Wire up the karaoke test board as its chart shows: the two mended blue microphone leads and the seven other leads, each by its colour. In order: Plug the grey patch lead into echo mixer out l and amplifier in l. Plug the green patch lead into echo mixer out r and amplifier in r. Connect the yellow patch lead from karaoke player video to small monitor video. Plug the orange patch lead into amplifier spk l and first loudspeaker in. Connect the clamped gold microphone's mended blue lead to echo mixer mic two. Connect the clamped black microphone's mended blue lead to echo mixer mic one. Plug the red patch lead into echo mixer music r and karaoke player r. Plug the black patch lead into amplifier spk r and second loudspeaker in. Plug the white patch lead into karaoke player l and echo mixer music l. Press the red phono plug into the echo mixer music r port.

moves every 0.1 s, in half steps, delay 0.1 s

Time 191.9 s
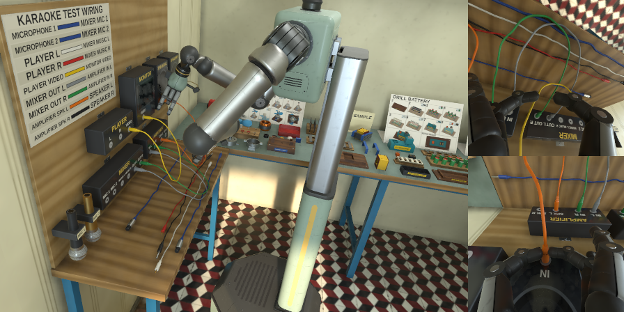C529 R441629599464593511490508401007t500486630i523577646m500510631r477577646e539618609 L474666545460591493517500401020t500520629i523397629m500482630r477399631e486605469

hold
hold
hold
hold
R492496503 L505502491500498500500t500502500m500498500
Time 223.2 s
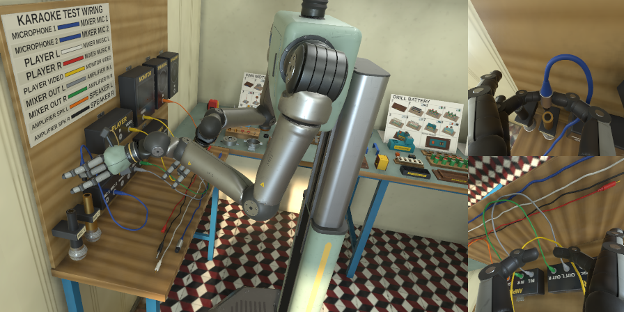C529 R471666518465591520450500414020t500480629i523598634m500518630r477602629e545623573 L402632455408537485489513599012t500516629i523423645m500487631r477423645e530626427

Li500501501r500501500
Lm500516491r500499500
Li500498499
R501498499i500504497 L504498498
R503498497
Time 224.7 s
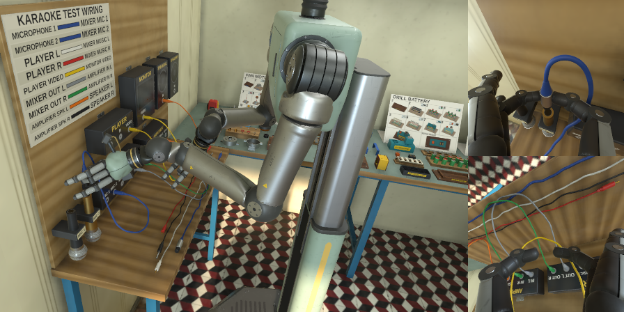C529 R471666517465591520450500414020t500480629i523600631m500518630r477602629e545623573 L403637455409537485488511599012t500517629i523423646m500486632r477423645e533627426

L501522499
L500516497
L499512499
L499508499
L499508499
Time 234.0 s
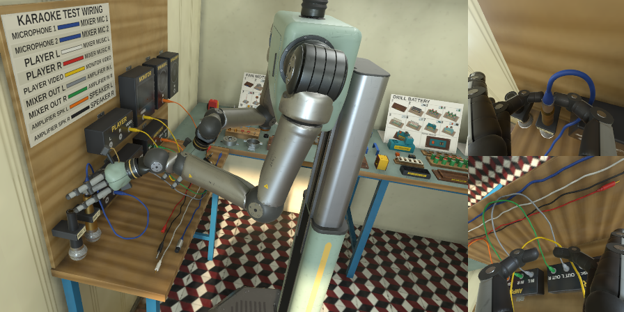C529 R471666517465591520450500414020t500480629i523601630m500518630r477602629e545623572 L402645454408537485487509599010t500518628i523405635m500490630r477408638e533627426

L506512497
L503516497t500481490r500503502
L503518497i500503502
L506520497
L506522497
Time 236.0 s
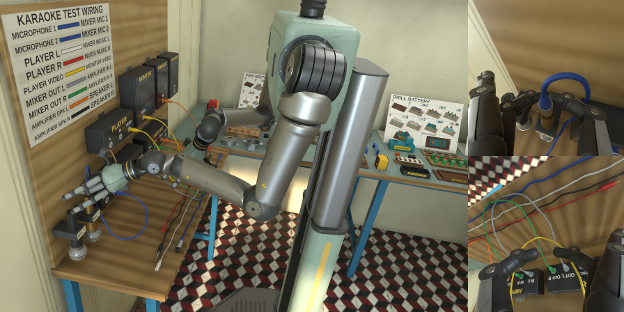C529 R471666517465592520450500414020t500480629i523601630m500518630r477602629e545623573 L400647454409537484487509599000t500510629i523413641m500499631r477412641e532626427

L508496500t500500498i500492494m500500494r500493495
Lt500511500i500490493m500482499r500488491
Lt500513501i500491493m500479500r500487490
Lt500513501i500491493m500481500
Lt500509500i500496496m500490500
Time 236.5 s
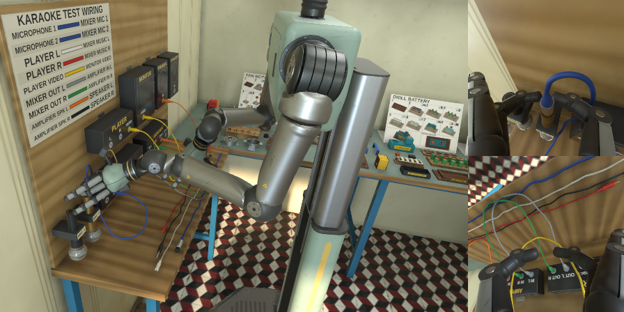C529 R471666517465591520450500414020t500480629i523601630m500518630r477602629e545623573 L400647454409537484487509599018t500519630i523403634m500483630r477401632e532626427

Lt500504499m500497500r500498498
Lt500501499i500496496
Li500496496
Li500496496
L511496502t500499500
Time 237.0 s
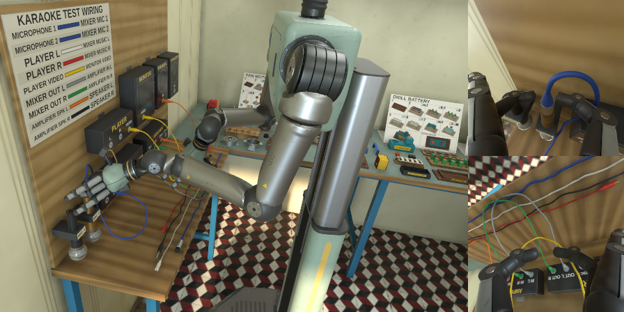C529 R471666517465592520450500414020t500480629i523601630m500518630r477602629e545623572 L400647454409537485487509599029t500524628i523402633m500477630r477398629e532626427

L521496503
L527496503
L531498504e517502494
L534496504i500496497
L538498505
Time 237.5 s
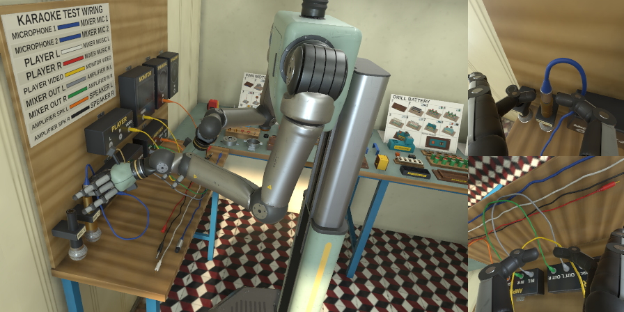C529 R471666517465591520450500414020t500480629i523601630m500518630r477602629e545623572 L406646455408537485487509599028t500524628i523403634m500478630r477397629e535627426

L543498507
L543498507i500496496
L538496505
L530498506i500496497
L517500502i500498498
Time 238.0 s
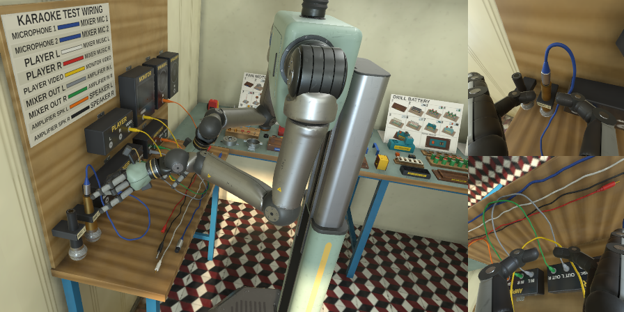C529 R471666517465591520450500414020t500480629i523601630m500518630r477602629e545623572 L417646457409537485487509599028t500524628i523401632m500478630r477397629e544628426

Li500497497
L501498499
hold
hold
L494496497
L483494495
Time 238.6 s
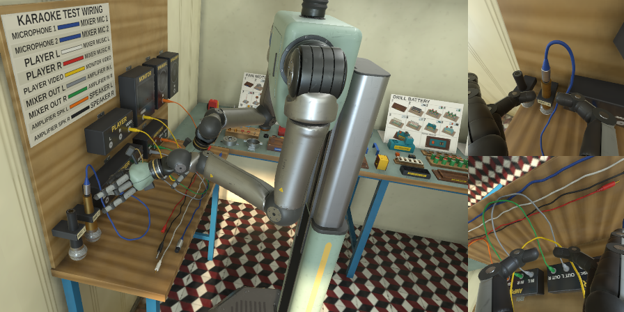C529 R471666517465591520450500414020t500480629i523601630m500518630r477602629e545623572 L418646457409537485487509599028t500524628i523397629m500478630r477397629e545628426

L469490493e467498497
L457488490
L457490490
L466494493
L474496493
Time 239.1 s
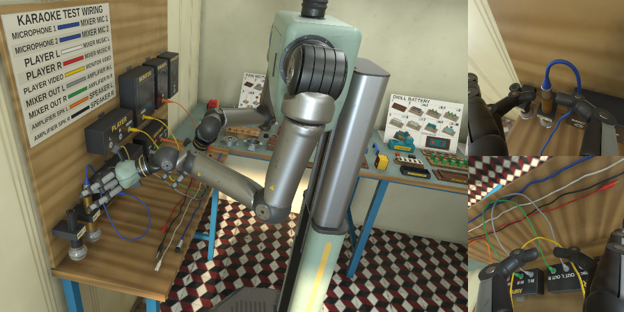C529 R471666517465592520450500414020t500480629i523601630m500518630r477602629e545623572 L408644456409537484487509599028t500524628i523397629m500478630r477397629e538627426

L480496495
L490498496
L497498497
hold
hold
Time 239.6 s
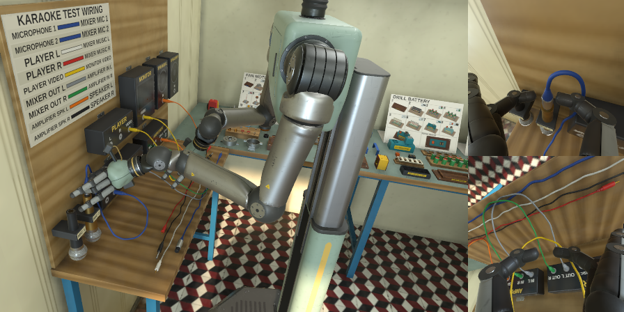C529 R471666517465591520450500414020t500480629i523601630m500518630r477602629e545623573 L404644455409537485487509599028t500524628i523397629m500478630r477397629e534627426

hold
hold
hold
L500500500t500499500m500501500
Lt500496500m500505500
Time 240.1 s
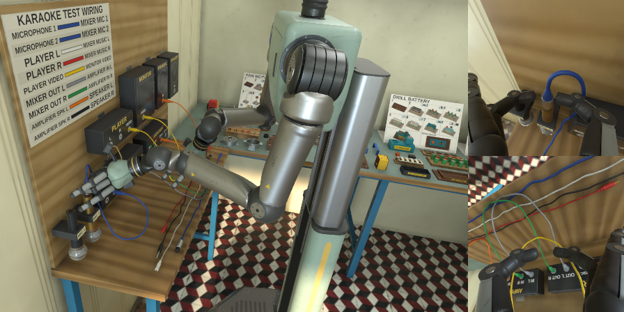C529 R471666517465591520450500414020t500480629i523601630m500518630r477602629e545623573 L404644455409537485487509599028t500524628i523397629m500478630r477397629e534627426

hold
Lt500496500m500505500
Lt500497500m500505500
Lt500497500m500505500
Lt500502500m500505500
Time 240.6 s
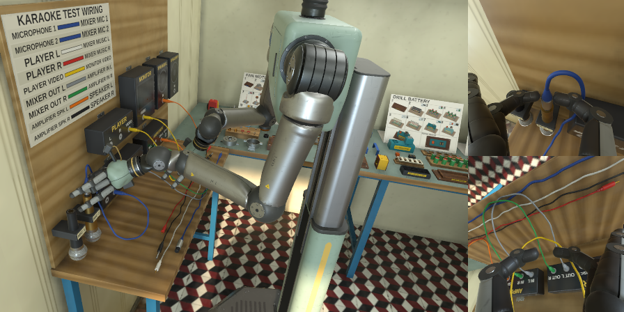C529 R471666517465591520450500414020t500480629i523601630m500518630r477602629e545623572 L403644455409537485487509599017t500520629i523397629m500484630r477397629e534627426

Lm500505500
Lt500494497i500503502m500509495r500502502
Lt500488494i500506505m500516490r500506505
Lt500489495i500506505m500512492
L503502500t500491496i500506505m500512493r500506505
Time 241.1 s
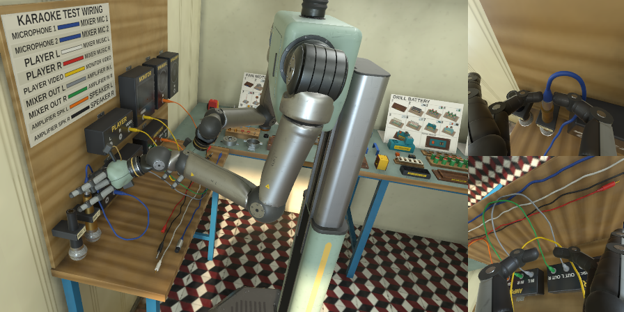C529 R471666517465591520450500414020t500480629i523601630m500518630r477602629e545623572 L403644455409537485487509599012t500519628i523401632m500488630r477401632e534627426

L503506500t500490496i500506505m500513493r500506505
L501510499t500489495i500507505m500515491r500507505
L501514499t500487494i500507504m500518489r500507505
L503518497t500486493i500507504m500521487r500506504
L503522497t500484491i500507504m500523484r500506504
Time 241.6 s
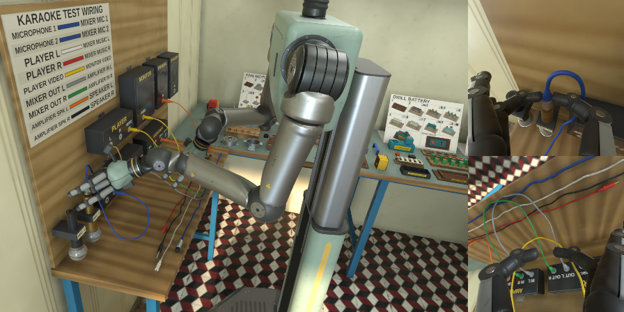C529 R471666517465591520450500414020t500480629i523601630m500518630r477602629e545623572 L403644455408536485487509599012t500517628i523411639m500488630r477410639e534627426

L503526497t500483490i500507504m500526482
L503528497t500482489i500507504m500527480
L506528497i500506503
L506526497
hold
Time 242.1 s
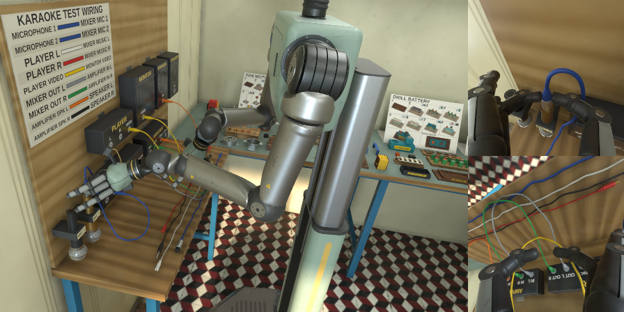C529 R471666517465591520450500414020t500480629i523601630m500518630r477602629e545623572 L403646455408536485487509599012t500517628i523421644m500487630r477415642e534627427

hold
hold
L504526498
L503528497
L507526498
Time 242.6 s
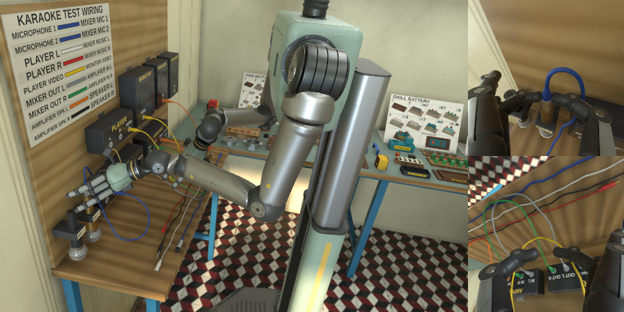C529 R471666517465591520450500414020t500480629i523601630m500518630r477602629e545623572 L402646455408536485487508599012t500517628i523422645m500487630r477415642e533627427

L513526498
hold
hold
hold
L510522498
L508518500e500500494
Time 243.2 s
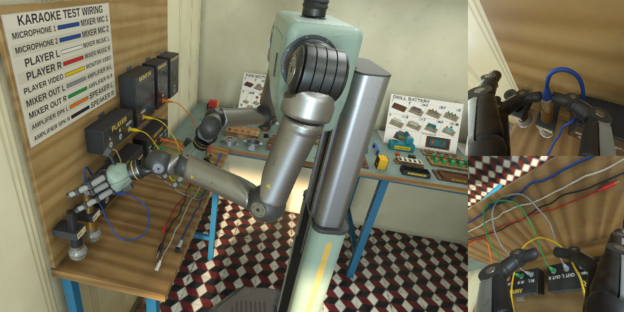C529 R471666517465591520450500414020t500480629i523601630m500518630r477602629e545623572 L403646455408536485487508599012t500517628i523422645m500487630r477415642e534627427

L506514500
L504510498
L503506500
L503502500m500527481
L503502500t500487492i500494497m500520487r500495497
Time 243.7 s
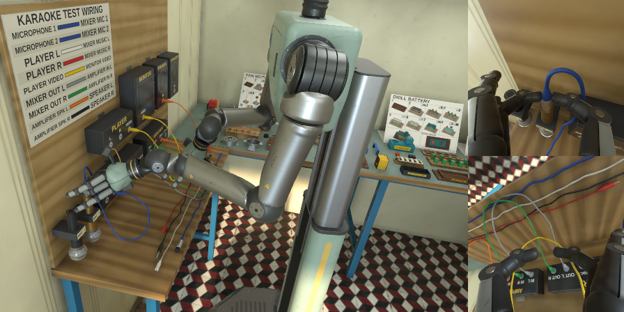C529 R471666517465591520450500414020t500480629i523601630m500518630r477602629e545623572 L402646455408537485487509599012t500517628i523422645m500487630r477415642e533627426

Lt500498498i500485491m500504496r500491494
Lt500506501i500482489m500492500r500485489
Lt500507502i500482488m500490501
Lt500508501i500488491m500490501r500491492
Lt500505500m500495501
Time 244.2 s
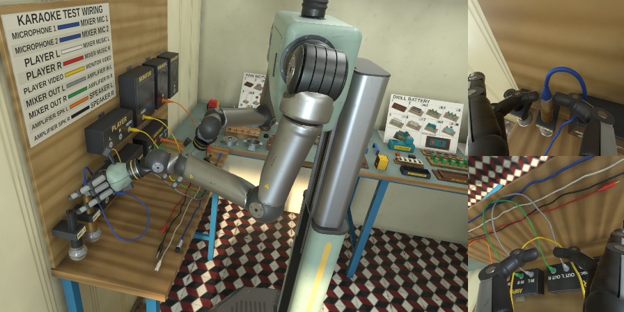C529 R471666517465591520450500414020t500480629i523601630m500518630r477602629e545623572 L403646455409537485487509599023t500521629i523401632m500480630r477401632e533627426

Lm500499500r500497497
Li500498498r500498498
L513498501i500497497m500501500
L526496505
L537494507
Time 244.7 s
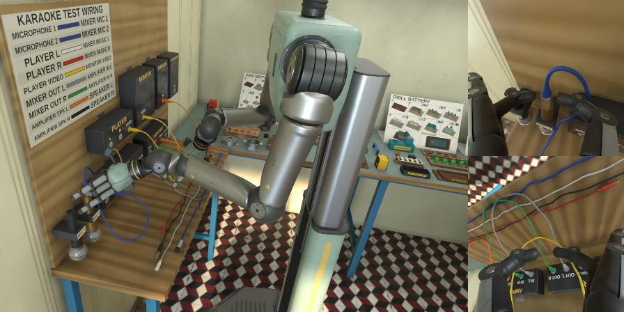C529 R471666517465592520450500414020t500480629i523601630m500518630r477602629e545623572 L404646455409537485487509599030t500525629i523400631m500478630r477402633e534627426

L546494507t500499500r500497498
L553498508
L554498509r500496496e535504494
L544498505t500499500r500497497
L531500504
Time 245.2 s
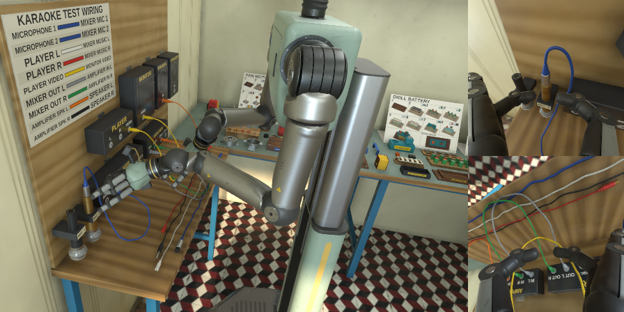C529 R471666517465591520450500414020t500480629i523601630m500518630r477602629e545623572 L417645457409537485487509599029t500525629i523400631m500478630r477399631e543628425

L517500502
hold
hold
hold
R504500501500502500500 L514498502
R509500505 L530498503
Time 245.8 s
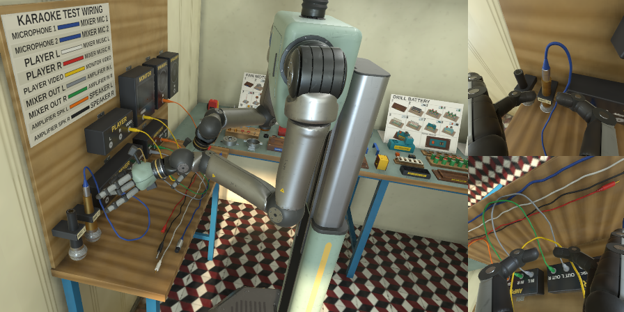C529 R471666517465592520450500414020t500480629i523601630m500518630r477602629e545623572 L420645458409537484487509599028t500524629i523400631m500478630r477398629e546628425

R513500509500504500500 L547498505
R515500511 L563498506
R516502512501506501500 L580500508e556496489
R518502516500508503500 L592500509500500500500e564492483
R521504519499508501500 L599504507498506496500
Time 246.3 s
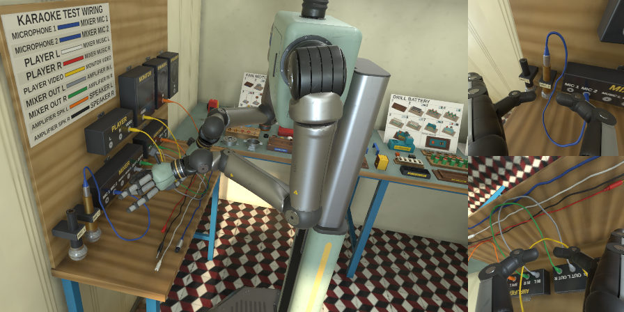C529 R474666520466591522446500416020t500480629i523601630m500518630r477602629e547622575 L436645460409537485487509599028t500524629i523400631m500478630r477398629e557628424

R525504520500508500500 L596510505497514489500
R529504524500510500500 L573516497496522483500
R531506526500512500500 L546520491494526480500
R530506530500512500500 L531522487492528479500
R532506533499514501500 L525522488492530479500
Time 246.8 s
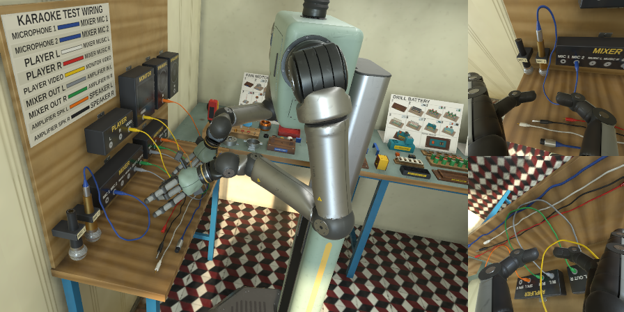C529 R481668527467591525438499422020t500480629i523601630m500518630r477602629e551619582 L456650460413549499507514599028t500524629i523400631m500478630r477398629e572623411

R533506535499514501500 L525522490492530479500e487480417
R533508538500514500500 L527520492491530481500e481476420
R530508541500516500500 L526520489488530484500e480474424
R529508543499516501500 L525520490485530484500e477472427
R526508543500516503500 L525520490485530484500
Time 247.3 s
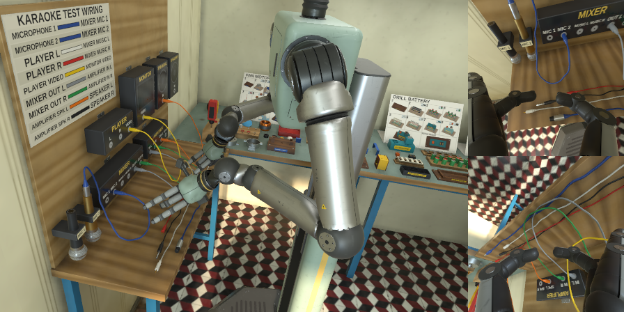C529 R490670538470591528427498431020t500480629i523601630m500518630r477602629e557613592 L463656457426565516537520591028t500524629i523400631m500478630r477398629e569617390

R524508544501516501500 L524518492484530485500
R522508544500516500500 L524520492482530487500
R522508544499516501500 L524518492482530487500
R520508546499516501500 L524518492481528488500
R519508547500518500500 L522518493478528488500
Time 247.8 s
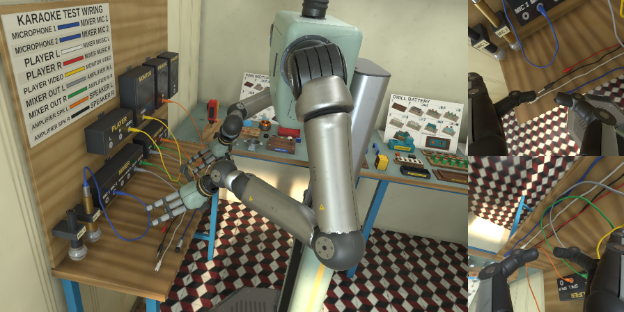C529 R496672551474591533418497443020t500480629i523601630m500518630r477602629e561605601 L469662455441577523563527572028t500524629i523400631m500478630r477398629e563610375

R520508546500518500500 L521518495478528488500
R520508546499516501500 L522518493477526490500
R517508546500516503500 L521516495477526490500
R517508546501516501500 L521518498475526488500
R517506546499516501500 L520518496474526490500e490522526
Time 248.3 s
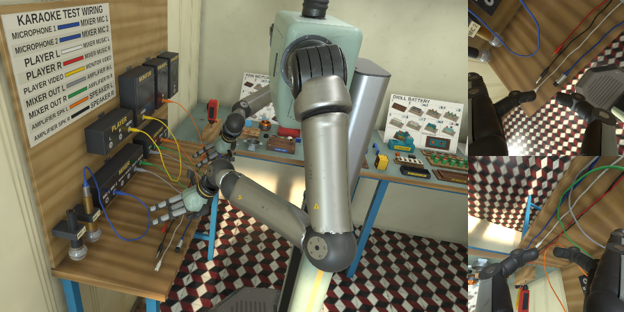C529 R500675564478591536410496457020t500480629i523601630m500518630r477602629e567597607 L475667454454587518582533547028t500524629i523400631m500478630r477398629e557609372

R519506547499516501500 L520516496474526490500e496526534
R519506547500518500500 L521516498474524490500
R517508546500518500500 L520516496474522490500
R516510545500516503500 L518516498473522488500
R513506545500516503500 L518516498471520490500
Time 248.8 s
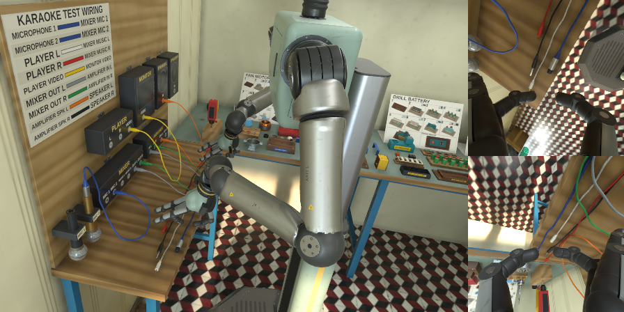C529 R505678577484591538404495473020t500480629i523601630m500518630r477602629e578593607 L480672452466594504593533518028t500524629i523400631m500478630r477398629e556615381

R513506545500516500500 L518516498470520489500
R514506538500514500500 L517514496470520489500
R513504533501512501500 L518514498471518490500
R511504529500510503500 L515514498470518491500
R508504527500510503500 L515516498471518490500
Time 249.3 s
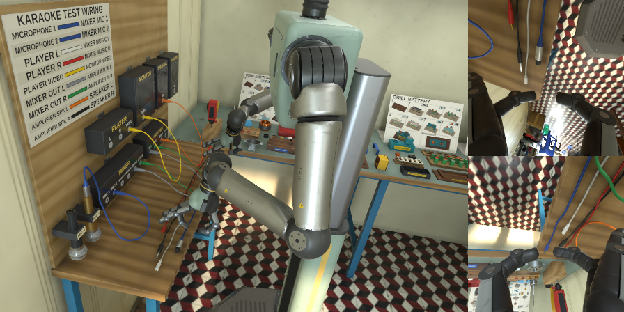C529 R509680588489591540401494486020t500480629i523601630m500518630r477602629e587592604 L485677452474595483596525492028t500524629i523400631m500478630r477398629e553621391

R505502524500510500500 L514514497473518491500
R506502520500508500500 L514510497477514492500e488510527
R509502514 L513508495481512494500
R505500513501504501500 L510506498486508495500
R503500508 L504506498490506496500
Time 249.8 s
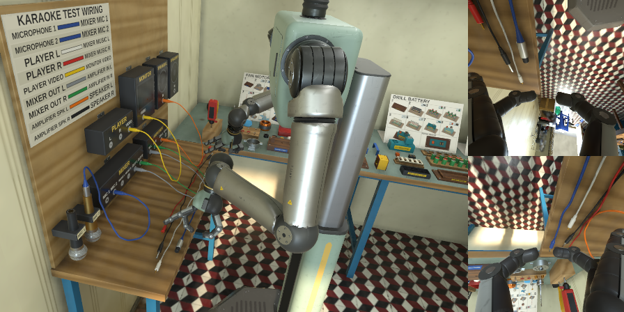C529 R511681594491591541400493493020t500480629i523601630m500518630r477602629e591592600 L488680451477591466595514473028t500524629i523400631m500478630r477398629e548623398

R503498503500502500500
L503500497
hold
R501498499
hold
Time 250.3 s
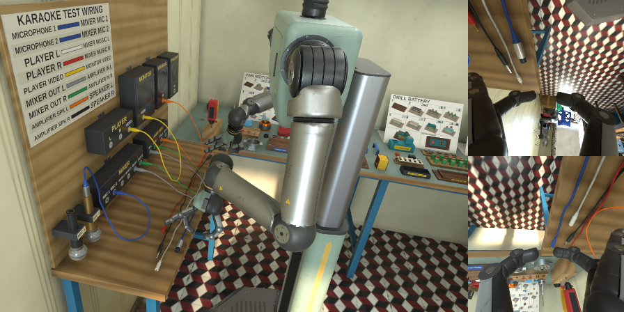C529 R511681595491591541400493494020t500480629i523601630m500518630r477602629e592592599 L489681451477590464595512471028t500524629i523400631m500478630r477398629e547624399

hold
hold
L501500499
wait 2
B500499499
B499492493
L501500499 B498480483
B497474478
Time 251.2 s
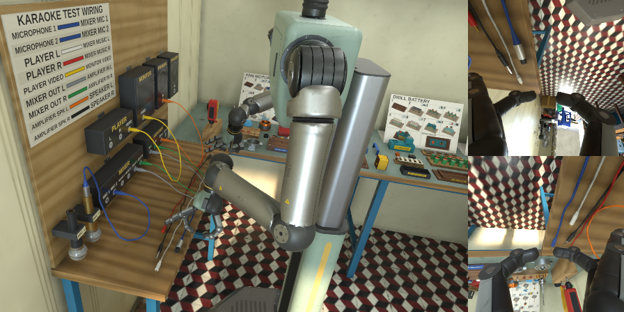C529 R512680596492591541400493495020t500480629i523601630m500518630r477602629e593593600 L488681452477590464595512470028t500524629i523400631m500478630r477398629e546624400

B498477481
L502498507
hold
hold
hold
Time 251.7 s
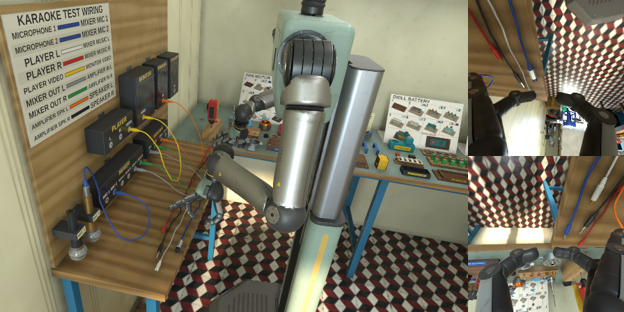C529 R519682610494591540400493500020t500480629i523601630m500518630r477602629e600592607 L488681467475590464593512466028t500524629i523400631m500478630r477398629e543624410

hold
hold
hold
hold
R501498496
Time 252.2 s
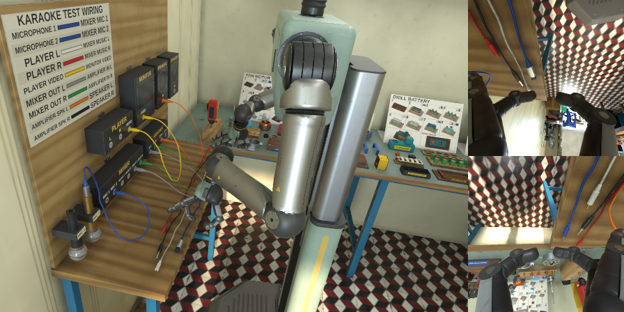C529 R519681608494591541400493500020t500480629i523601630m500518630r477602629e600593607 L488681465475590465593512466028t500524629i523400631m500478630r477398629e543624410

hold
R500498497 L500502497
R494506503 L494506497
R486514506 L486512498
R475522510 L477522495
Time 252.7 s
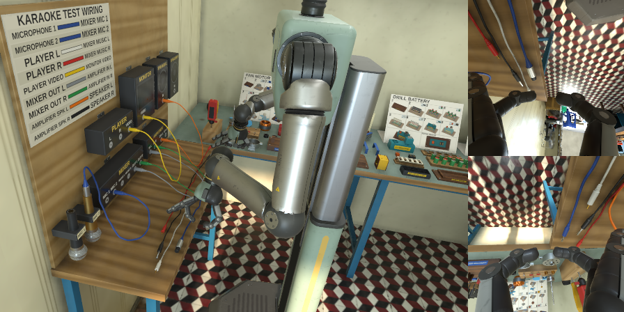C529 R518682608494591541400493500020t500480629i523601630m500518630r477602629e599593607 L487682465475590465593512466028t500524629i523400631m500478630r477398629e542624410

R469530513 L468530490
R464534513 L463536487
R461536513 L460538488
R464532513 L463536490
R469528513 L468530490
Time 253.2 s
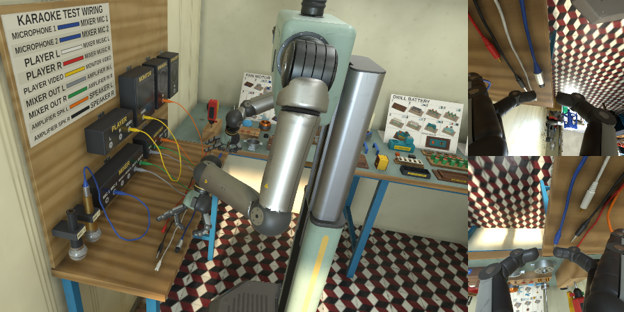C529 R509690612494591541400493500020t500480629i523601630m500518630r477602629e590599607 L478690463475590465593512466028t500524629i523400631m500478630r477398629e533623409

R478522509 L477522492
R486514506 L486514495
L494506497
R501500499
R501498499
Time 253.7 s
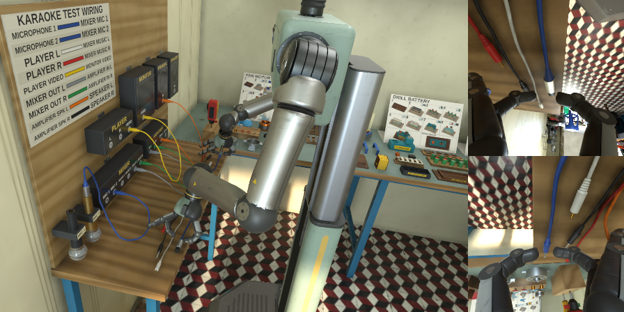C529 R503696614494591541400493500020t500480629i523601630m500518630r477602629e584603608 L472696462475590465593512466028t500524629i523400631m500478630r477398629e526621409

hold
hold
L501500499
R500504503 L503508500500500497500
R499512510 L503516500498500496500
R498520517501502499500 L503522500497500494500
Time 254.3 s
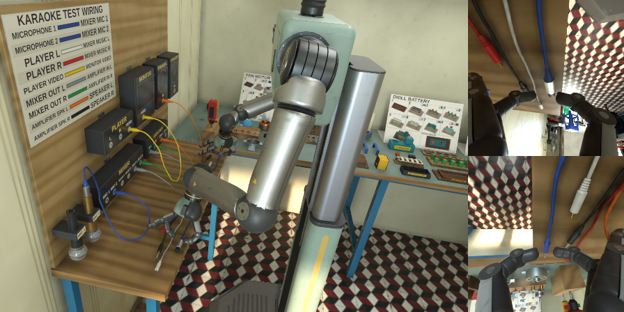C529 R503697615494591541400493500020t500480629i523601630m500518630r477602629e584603608 L472697462476591465593511466028t500524629i523400631m500478630r477398629e526621409

R497524519 L501526499497500494500
R498522514 L501524499
R499518507 L501518499
R503514500 L503514497
R504510498i500503497 L503512497i500498498
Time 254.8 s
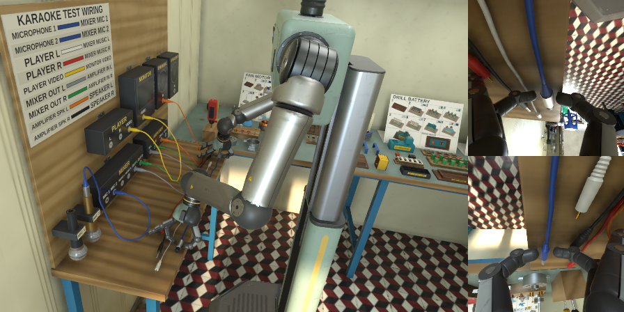C529 R502703619495591542400494501020t500480629i523602630m500518630r477602629e580604608 L472703462479591463594507465028t500524628i523399631m500478630r477398629e522621412

L501512499t500500502i500498498
R500504497 Lt500501503i500498498
Li500498498
Rt500500501i500500499m500499500 Lt500501503i500499499m500502500
Rt500504501i500499500m500495500 Lt500497503m500505500
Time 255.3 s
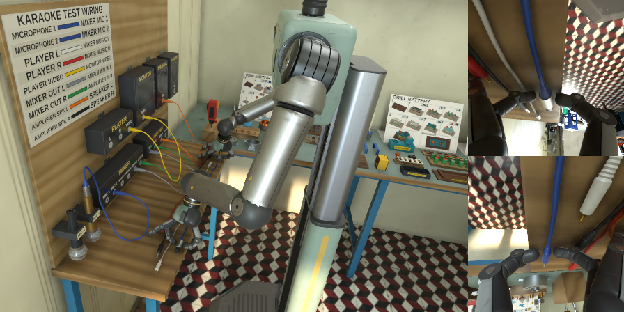C529 R502704619494591542400494501020t500481628i523603629m500518630r477602629e579604609 L472703462479591463594507465027t500523626i523398630m500478630r477398629e522621412

R500504497
Rm500495500 Lm500505500
Rt500503501m500495500 Lt500498502m500505500
R499504499500500500500m500495500 Lt500498502m500505500
Rt500503501m500498500 Lm500505500
